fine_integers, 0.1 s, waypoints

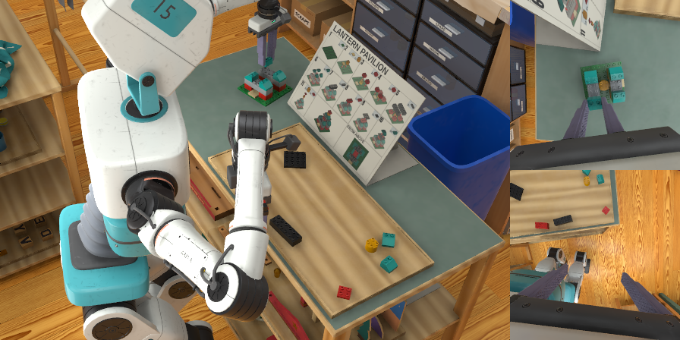R 240 -259 1063, 0 0 -100, 0 -100 0, 128. L 520 588 836, 0 0 -100, -86 -51 0, 30. Base. Camera -18 -1163 2146, 20 68 -70, 97 -25 3
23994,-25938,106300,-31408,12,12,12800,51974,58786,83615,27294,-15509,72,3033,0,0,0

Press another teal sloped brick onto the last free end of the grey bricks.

23999,-25912,106307,-31409,10,10,12800,51940,58886,82475,27296,-15520,70,33,0,-5,1
